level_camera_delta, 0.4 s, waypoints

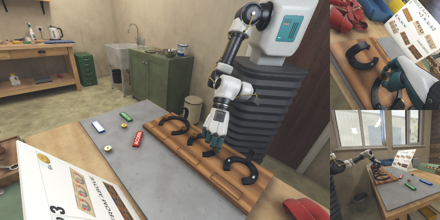R 203 390 427, 1 100 0, -41 0 -91, 6, tips 8 32 124, 21 63 125, 6 45 70, -10 41 62, -22 41 56. Base. Camera 447, 2 50 87, 100 -5 0

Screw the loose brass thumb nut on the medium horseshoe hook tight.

R500500500500500500501t507498500i494502500m500500499r500500500l500500500 B500500500
